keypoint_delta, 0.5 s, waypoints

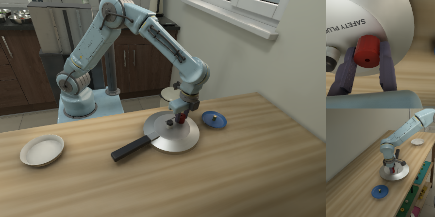R 131 453 527, 0 100 0, 79 0 61, 32. Camera 509, 6 63 78, 99 -10 0

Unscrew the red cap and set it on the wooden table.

R485502505543500512452500490
